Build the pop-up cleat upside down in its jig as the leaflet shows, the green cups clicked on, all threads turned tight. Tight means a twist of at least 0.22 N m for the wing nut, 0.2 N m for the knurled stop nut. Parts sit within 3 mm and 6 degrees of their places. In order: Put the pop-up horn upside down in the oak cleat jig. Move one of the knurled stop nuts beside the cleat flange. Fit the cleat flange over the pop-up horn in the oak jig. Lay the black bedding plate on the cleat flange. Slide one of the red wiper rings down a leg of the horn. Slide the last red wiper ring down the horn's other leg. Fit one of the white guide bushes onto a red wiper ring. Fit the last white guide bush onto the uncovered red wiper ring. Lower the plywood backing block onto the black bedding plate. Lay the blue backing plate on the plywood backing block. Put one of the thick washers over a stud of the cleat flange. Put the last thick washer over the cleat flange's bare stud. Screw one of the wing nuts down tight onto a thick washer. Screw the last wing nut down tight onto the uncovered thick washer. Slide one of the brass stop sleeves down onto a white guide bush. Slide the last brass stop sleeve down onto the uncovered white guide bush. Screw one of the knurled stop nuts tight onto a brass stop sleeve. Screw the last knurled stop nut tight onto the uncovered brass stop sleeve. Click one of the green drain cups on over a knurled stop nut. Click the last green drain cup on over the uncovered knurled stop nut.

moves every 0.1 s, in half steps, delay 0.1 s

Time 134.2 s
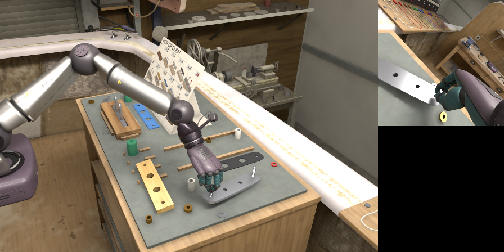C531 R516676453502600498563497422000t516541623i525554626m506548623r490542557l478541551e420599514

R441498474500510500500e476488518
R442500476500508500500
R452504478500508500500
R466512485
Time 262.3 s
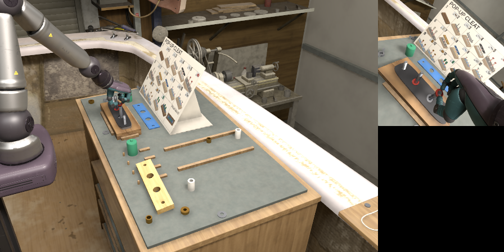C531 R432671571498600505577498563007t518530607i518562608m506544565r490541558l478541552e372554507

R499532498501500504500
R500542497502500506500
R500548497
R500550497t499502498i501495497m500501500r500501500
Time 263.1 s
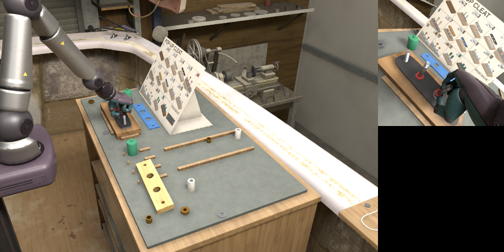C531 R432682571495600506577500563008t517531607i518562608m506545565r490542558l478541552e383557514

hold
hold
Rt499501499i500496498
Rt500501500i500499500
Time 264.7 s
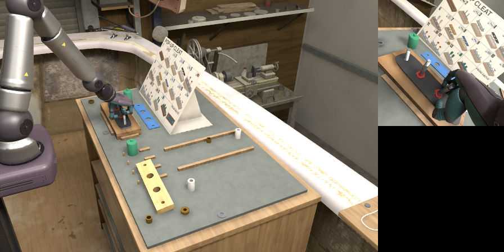C531 R432684571495600506577500563019t517523606i517571608m506544574r490540565l479539559e383558514

R499394498495500496500
R497390500490500493500
R497404500488500491500
R497436500
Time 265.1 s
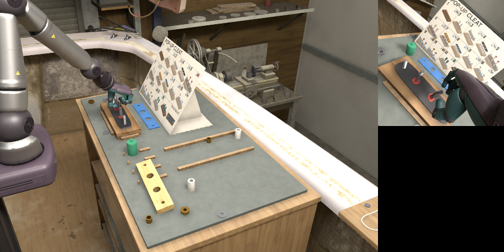C531 R432670571497600504577500563019t517523606i517571608m506544574r490540566l478539560e371554507

R499464498
R500486497
hold
hold
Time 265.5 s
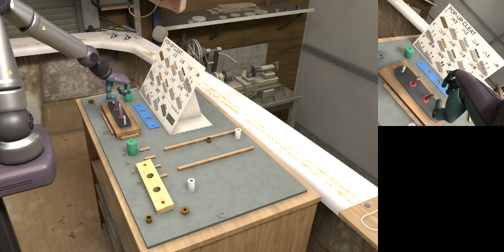C531 R432662571500600500577500563019t517523606i517571608m506544574r490540566l478539560e364553505

hold
Rt500500502i499501502m500500501
Rt501495509i499508510m499501512r500499505l501500501
Rt502483516i501521516m498509531r499501525l502497513
Rt499472515i503527513m498538546r496527550l499509538
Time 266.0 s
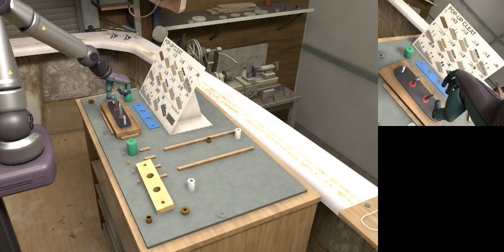C531 R432662571500600500577500563026t518520613i516577616m506543583r490539570l479539561e364553505

Rt500472507i504521505m498559536r497558548l493541546
Rt497482500i503509500m500550516r499557526l492565526
Ri502505499m501524501r501539504l493551504
Rm500509499r500517498l500522495
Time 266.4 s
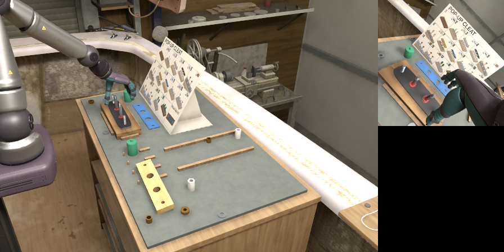C531 R432662571500600500577500563095t517490624i520603625m504598626r487590624l473578610e364553505

Rl500508496
R500484497t499511501i500488500m500488500r500491499l501490504
R504460495m500488500l500490504
R525450479502502499500t500514501i500489500m500489500r500489499
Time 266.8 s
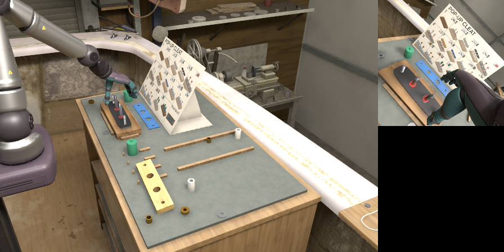C531 R432661571500600500577500563088t515494624i521596626m504598626r487599622l472595607e364553505

R559464452500504500500t500512500i500489500m500488500r500488500l501488501
R592486427500504500500t500512500i500487500m500488500r500488500l500485501
R610504413500506500500t500512500i500489500m500488500r500488500l500487500
R615510410t500511500i500488500m500488500r500488500l500495500
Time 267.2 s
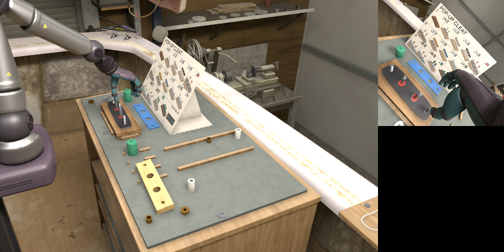C531 R441656564500600500578500562057t515510624i521581625m504583626r488584622l472578609e367552499

R615512410500506500500t500510500i500495500m500493500r500489500l500497500
R618514408500506500500t500503500i500495500m500494500r500495500
R625516403500506500500t500503500r500497500
R628518398502506499500t500501500m500499500e583514501
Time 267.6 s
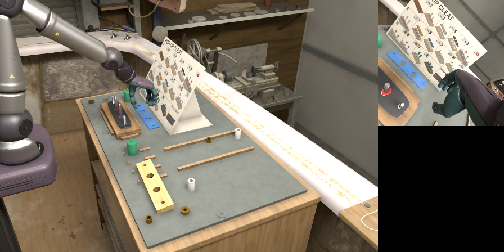C531 R459658551499600500580501560039t515519625i521572626m504573626r488573622l472574609e377552498

R631518395500506497500t500507499i500496499m500498499e586518499
R630518394500506497500t500502500i500499500e589522499
R630516396499506498500i500501500m500499500
R631516398500506500500
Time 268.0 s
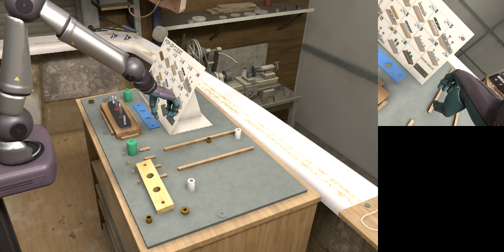C531 R479661535500600500582500557032t515523624i521570625m504571625r488572622l472574609e391554498

R634518406500508500500
R638522418502508499500
R646526445500508497500
R651530478500510497500
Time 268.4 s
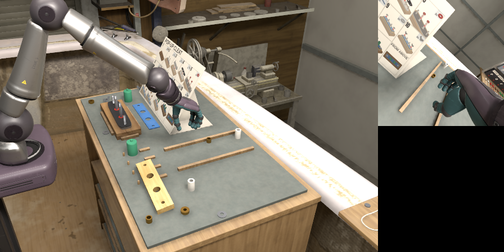C531 R501664521499600500584500554034t515522625i521571625m504571625r488572622l472574609e406560497

R647534521500512500500
R639536556500512500500
R626534586499512498500e582606581
R616534606500512497500e570616588
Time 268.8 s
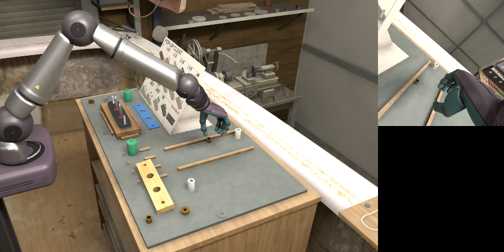C531 R521669521499600500587501550034t515522625i521571625m504571625r488572622l472574609e423572502

R608532616500512497500
R601532617500510497500
R586526603500508497500
R565520581500506497500
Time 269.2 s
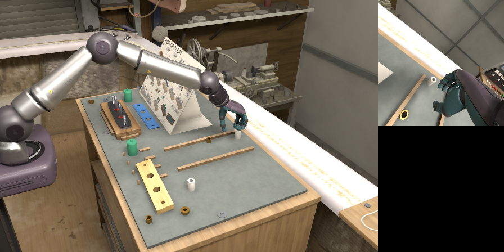C531 R542675540499600500590501544034t515522625i521571625m504571625r488572622l472574609e435591515

R540512550
R519506526
R507500510502502499500
hold
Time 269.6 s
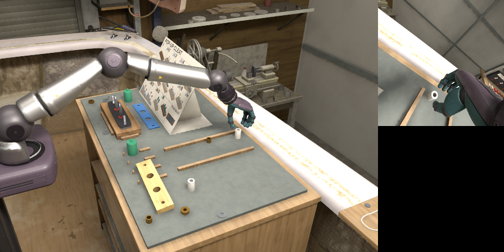C531 R549678548500600500591500542034t515522625i521571625m504571625r488572622l472574609e440604519

hold
hold
R499516498
R500532500
R500546500
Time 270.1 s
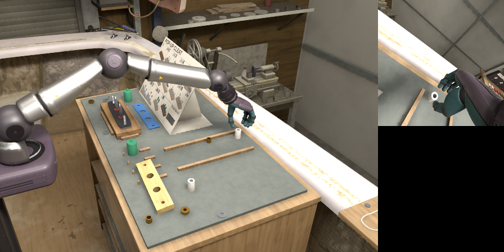C531 R549678548500600500591500541034t515522625i521571625m504571625r488572622l472574609e440605519

R500548500
R500540500
R497530500
R499518498
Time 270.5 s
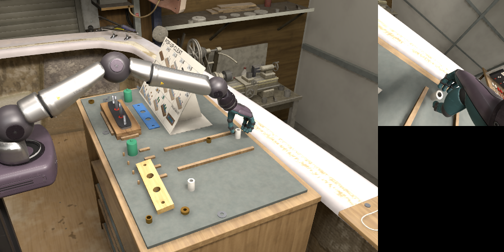C531 R550685549500600500591500541034t515522625i521571625m504571625r488572622l472574609e442608519

hold
hold
hold
hold
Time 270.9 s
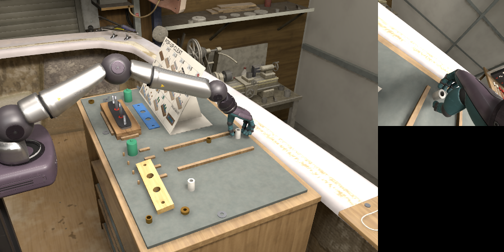C531 R550688549500600500591500541034t515522625i521571625m504571625r488572622l472574609e442610519

Rt500505500i500495500m500495500r500495500l500495500
hold
Rt500505500i500495500m500495500r500495500l500495500
Rt500505500i500495500m500495500r500495500l500495500
Rt500505500i500495500m500495500r500495500l500495500
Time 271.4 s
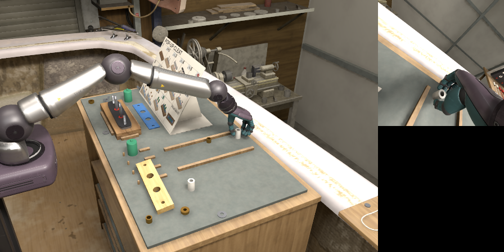C531 R550688549500600500591500541023t515528625i521566625m504566625r488566622l472568609e442610519

Rt500505500i500495500m500495500r500495500l501494500
Rt500500499i500499500m500495500r500495500l501494500
Rt500503499i500498499m500499499r500494500l500495500
Rt501509498i500497499r500496500
